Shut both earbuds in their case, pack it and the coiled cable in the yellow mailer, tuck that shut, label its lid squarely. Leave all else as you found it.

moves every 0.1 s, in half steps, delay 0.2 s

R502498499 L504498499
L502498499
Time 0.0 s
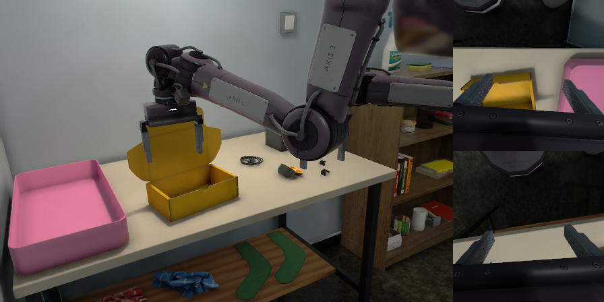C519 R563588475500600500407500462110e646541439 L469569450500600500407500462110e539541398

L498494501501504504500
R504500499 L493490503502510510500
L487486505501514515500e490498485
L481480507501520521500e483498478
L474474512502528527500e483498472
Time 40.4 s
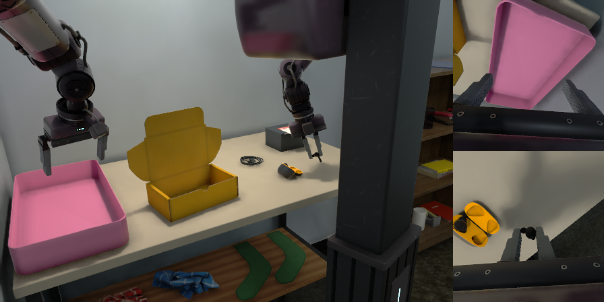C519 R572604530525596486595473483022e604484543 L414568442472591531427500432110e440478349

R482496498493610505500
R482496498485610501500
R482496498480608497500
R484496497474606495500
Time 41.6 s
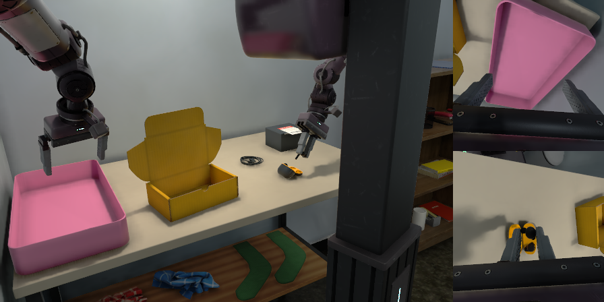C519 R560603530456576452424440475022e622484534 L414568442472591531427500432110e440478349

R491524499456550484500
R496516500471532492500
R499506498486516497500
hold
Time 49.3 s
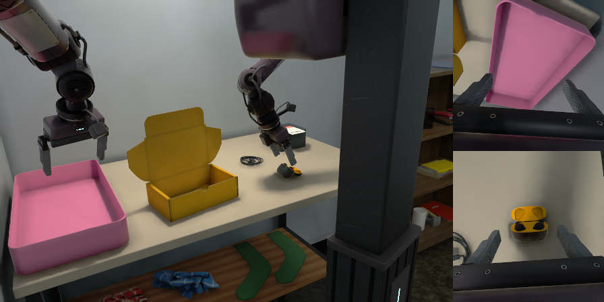C519 R548607532536592517541501409089e574495543 L413568442472591531427500432110e440478349

R502538499
R500530500
R502516499
hold
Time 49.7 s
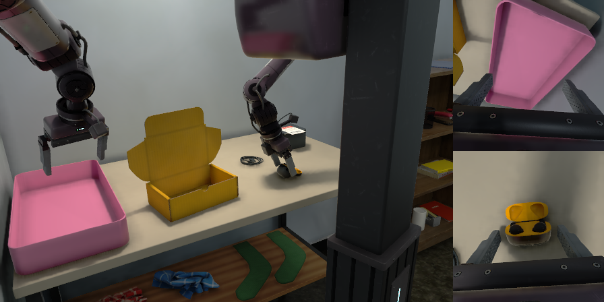C519 R548616532534593514539500408089e573499541 L414568442472591531427500432110e440478349

hold
R502500499500500500494
hold
hold
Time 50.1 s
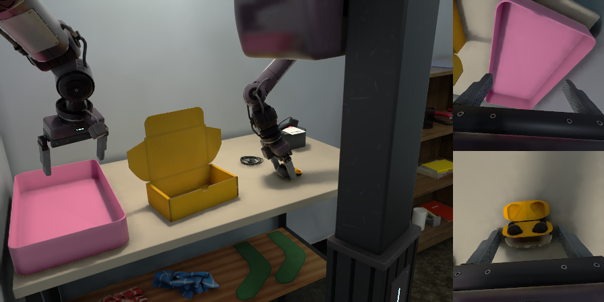C519 R548619532534593514539500408089e573500540 L413568442472591531427500432110e440478349

hold
R502498499500500500494
hold
R502498499500500500494
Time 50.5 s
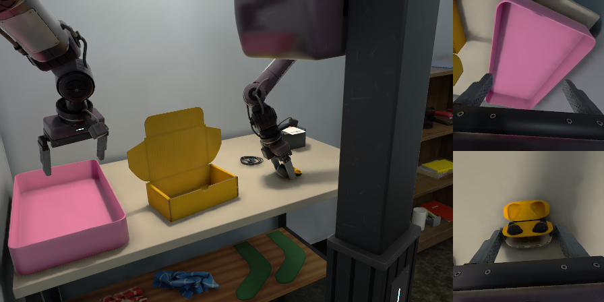C519 R548619532534593514539500408083e573500540 L413568442472591531427500432110e440478349

hold
R502500499501500502494
hold
hold
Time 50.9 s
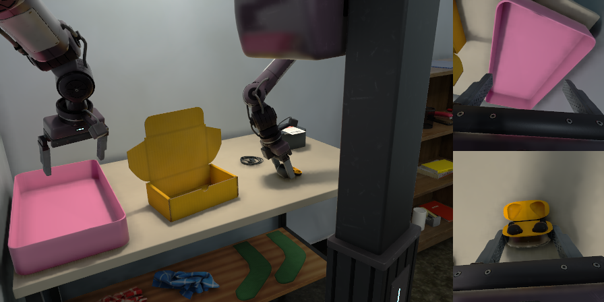C519 R548619532534593514539500408071e572500540 L414568442472591531427500432110e440478349

hold
R500502500493498511494
R497502499489498523500
R497502497488500530500
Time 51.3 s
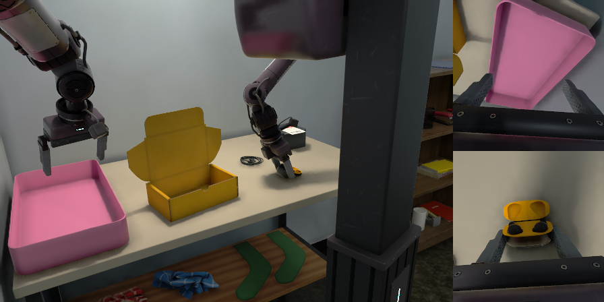C519 R548619532532594514539500408069e573500540 L413568442472591531427500432110e440478349

R496502495485500533500
R494502496485500533500
R492502496487500533500
R492502496487500533500
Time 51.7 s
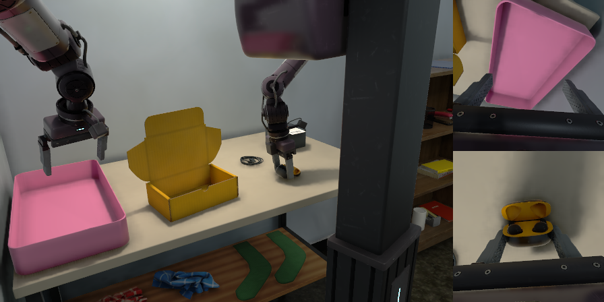C519 R546619532510599504540500408069e587495543 L414568442472591531427500432110e440478349

R492502496485500533500
R494502496485500533500
R497500497487500533500
R499500498488500530500e529494491
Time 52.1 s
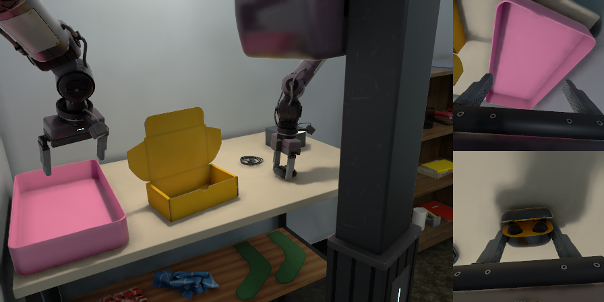C519 R544619531485599493540499408069e600492541 L414568442472591531427500432110e440478349

R499500498488500526500
R501500497493500515500
hold
hold
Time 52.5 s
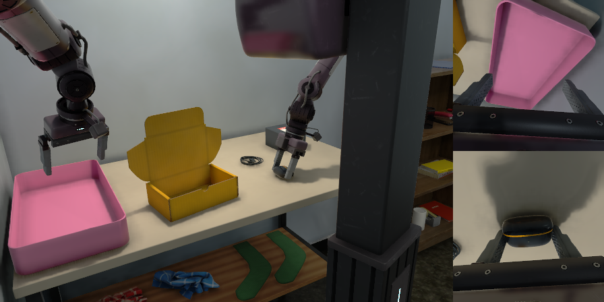C519 R543619531465592485540500408069e608490539 L414568442472591531427500432110e440478349

R501486497
R499464496499502498500
R486442490499512496500
R468432478500522494500
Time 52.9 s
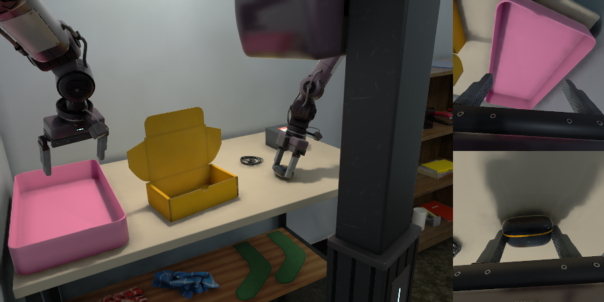C519 R543617531464592484540500408069e609490539 L413568442472591531427500432110e440478349

R442440466500526494500
R424456456498526494500e457508516
R421472455497530493500
R430480460498536490500
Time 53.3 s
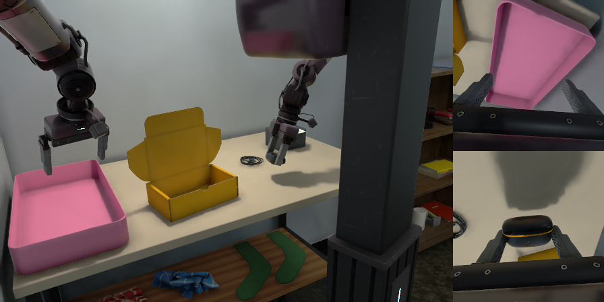C519 R534604525466593490524498403069e612485539 L414568442472591531427500432110e440478349

R428482456499542492500
R423482454500544494500
R415484449500546494500
R407484445500548494500e382546493
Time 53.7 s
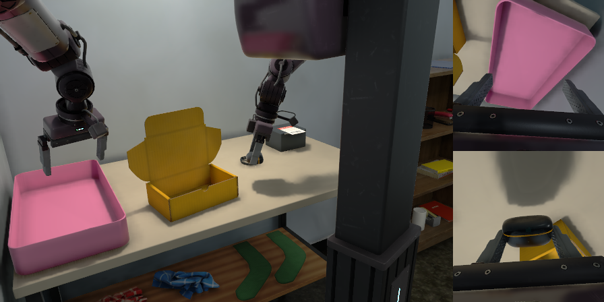C519 R517599516470595498495496400069e599490542 L413568442472591531427500432110e440478349

R404484444500548496500e375544480
R405484446501546497500e378544464
R415486449501546497500e386544453
R423488454502546499500e396540445
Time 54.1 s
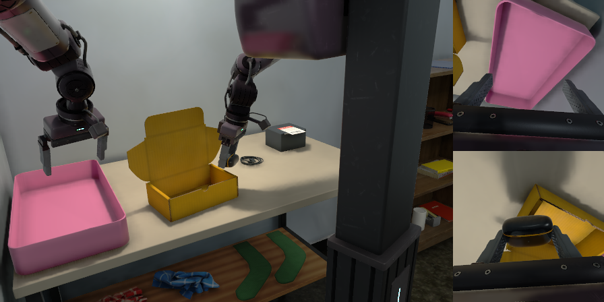C519 R496596504475597508461497408069e575500540 L413568442472591531427500432110e440478349

R432492459503544501500e408532442
R439496463503538501500
R442510464503534501500
R442528466503530503500
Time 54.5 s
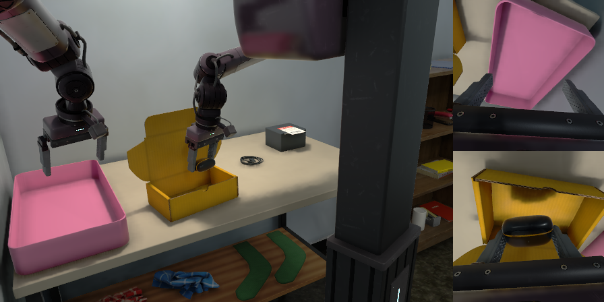C519 R478594494480597517432499426069e553509529 L413568441472591531427500432110e440478349

R455540472503520503500e462526437
R472548483503512501500e480526452
R489558493501506502500e491518469
R500562500e495510481
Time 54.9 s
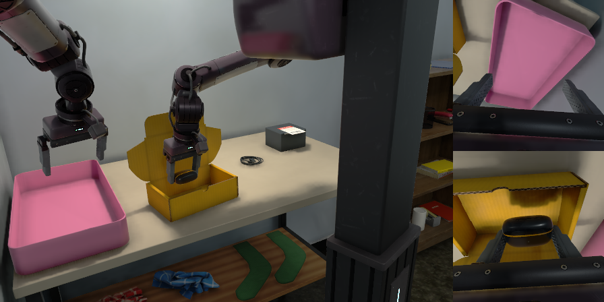C519 R466601488484596523419501441069e540514515 L413568441472591531427500432110e440478349

R504556500e494506483
R503546501
R503532501
R502522499
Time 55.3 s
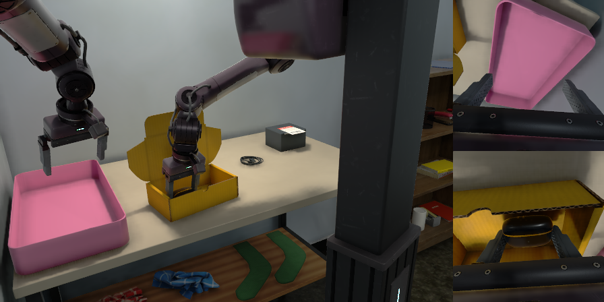C519 R465614487484596523418500442069e538517510 L414568442472591531427500432110e440478349

R504510499
hold
hold
hold
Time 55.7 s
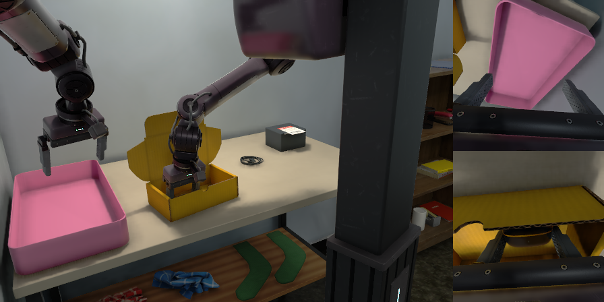C519 R465618487483596523419500442069e538519508 L413568441472591531427500432110e440478349

hold
hold
R503500501500502500513
hold
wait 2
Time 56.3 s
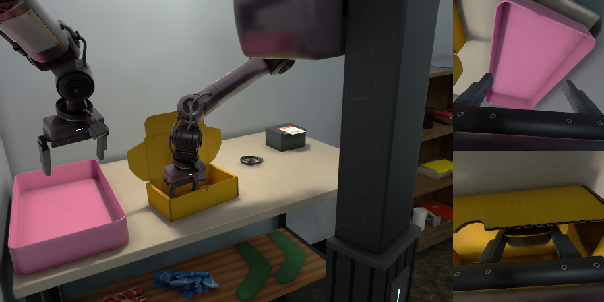C519 R465618487484596523418500442069e538519508 L413568442472591531427500432110e440478349

hold
hold
R504490499
R504478499
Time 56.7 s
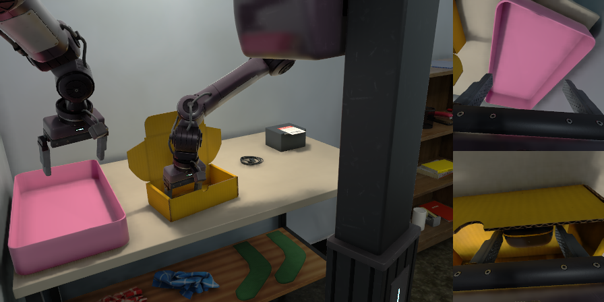C519 R465619487484596523418500443082e538519508 L413568442472591531427500432110e440478349

R503462501
R503446501
R503436501e500488517
R502434499e499490513
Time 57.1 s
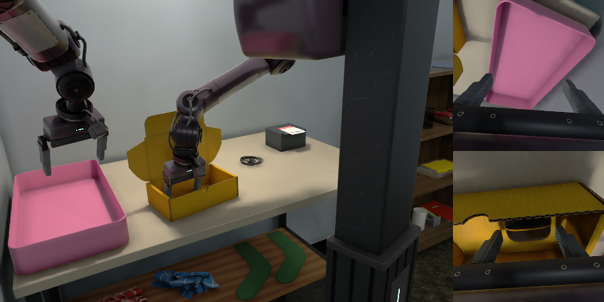C519 R465614487484596523418500443082e539518509 L413568442472591531427500432110e440478349

R503442501e504500505
R504460500e507506497
R503478501e502506495
R502490499
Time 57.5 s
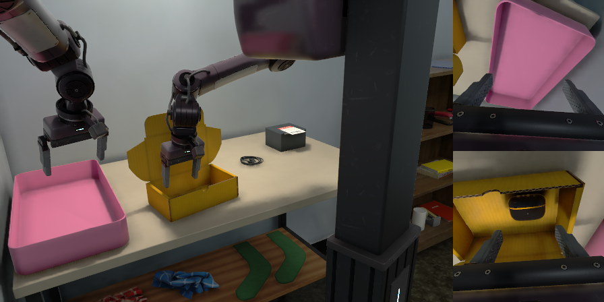C519 R465601487483596523418500443082e540517513 L413568442472591531427500432110e440478349

hold
hold
hold
R518498508500496500528
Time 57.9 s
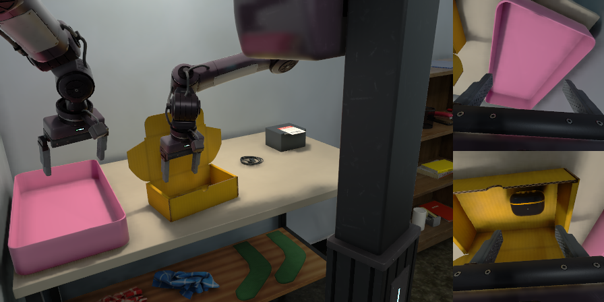C519 R465598487484596523418500443082e541518512 L413568442472591531427500432110e440478349

R537496518499492498500
R563496532498488494500
R583494544497486493500
R597492554497482491500e575486559
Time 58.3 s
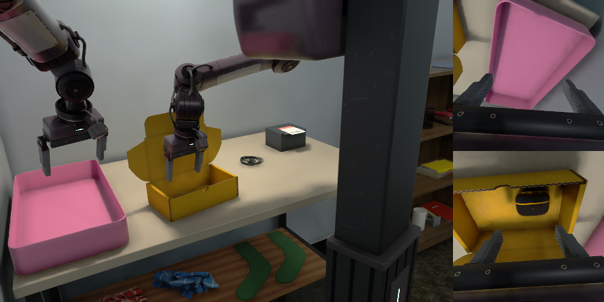C519 R469598489484596523420501440082e544518515 L413568441472591531427500432110e440478349

R603492560495480491500e585476562
R600496567495478491500e590470558
R593500572495478491500
R581502579495480491500
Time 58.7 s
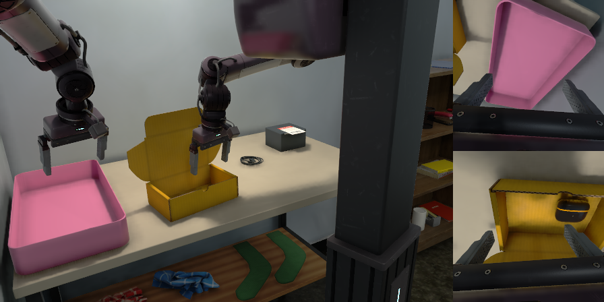C519 R489596501487597518429503430110e561516527 L414568442472591531427500432110e440478349

R568506586495480491500
R557512590495478491500
R548514595495478491500
R538518601495478493500e523468515
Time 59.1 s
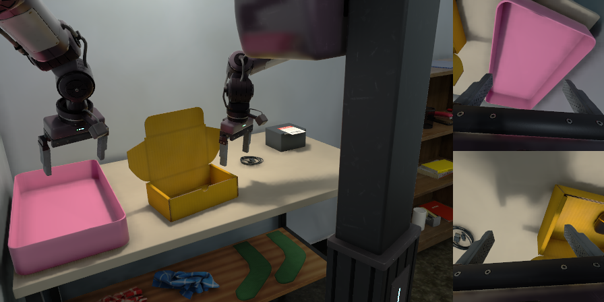C519 R507597518491599512442504419110e581508536 L414568442472591531427500432110e440478349

R533520607493478494500
R529522613493478494500
R527524612493478494500
R525520602495480493500
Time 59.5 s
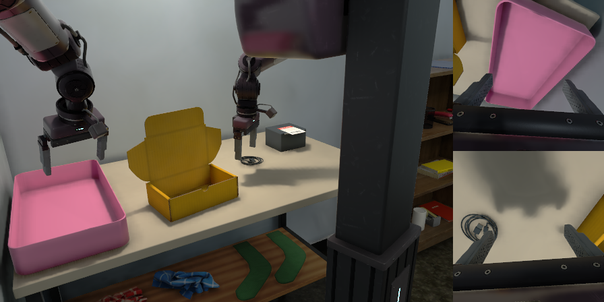C519 R516601540495600506456503410110e588501540 L413568442472591531427500432110e440478349

R522516588496482495500
R515512563497488497500
R510506539499492498500
R506502517
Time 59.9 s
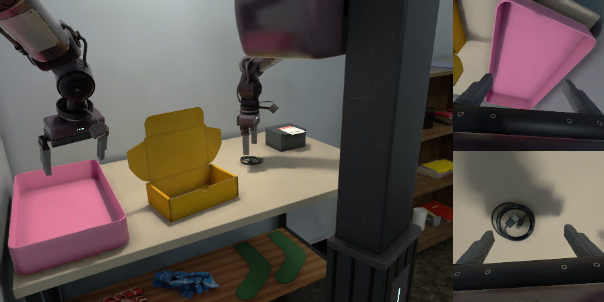C519 R521606563499600501471500404110e583500541 L414568442472591531427500432110e440478349

hold
R501498497500500500500
hold
R502502499500500500496
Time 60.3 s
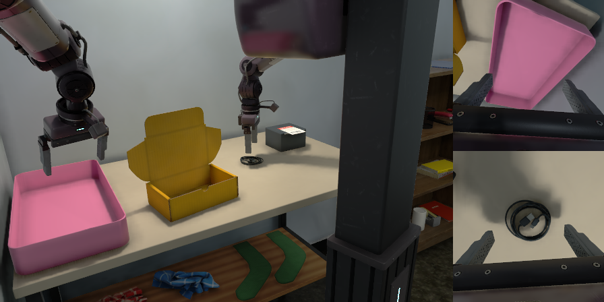C519 R522607569500600500474500403110e580500541 L414568442472591531427500432110e440477349

R502516499
R500534500
R501546502
R501550502
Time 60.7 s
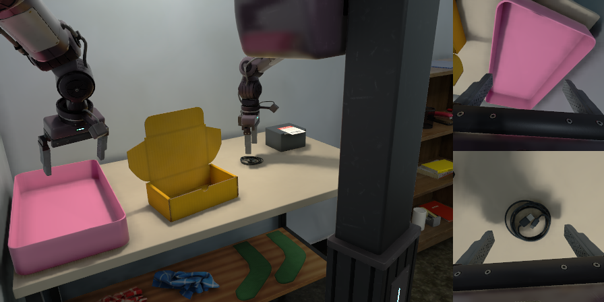C519 R522608569500600500474500403107e579500541 L414568442472591531427500432110e440477349

R502542499
R503528497
R502512499
R502502499
